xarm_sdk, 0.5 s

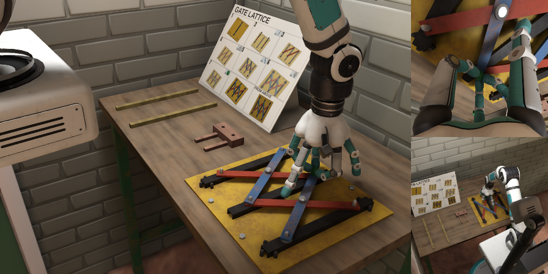R 596 -132 31, 0 0 -100, 19 98 0, 11, tips 0 -13 131, 93 -30 144, 8 11 132, -8 11 132, -87 -28 146. Base. Camera 40 -538 512, 48 71 -52, 83 -56 0
arm.set_servo_cartesian([595.6, -132.4, 31.2, 179.9, 0.0, 169.1])
arm.set_gripper_position(60)
arm.move_thumb(0.0, -13.2, 131.3)
arm.move_index(93.4, -30.3, 144.1)
arm.move_middle(7.8, 11.1, 132.3)
arm.move_ring(-8.5, 11.2, 132.0)
arm.move_little(-86.6, -28.2, 146.2)
base.move(0.0, 0.0, 0.0)

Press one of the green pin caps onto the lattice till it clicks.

arm.set_servo_cartesian([595.2, -132.5, 34.6, 179.9, 0.0, 169.0])
arm.set_gripper_position(0)
arm.move_thumb(0.0, -11.5, 129.8)
arm.move_index(102.1, -33.3, 138.0)
arm.move_middle(6.3, 8.7, 130.5)
arm.move_ring(-6.7, 8.9, 130.3)
arm.move_little(-94.0, -30.7, 142.2)
base.move(-0.1, 0.0, 0.0)
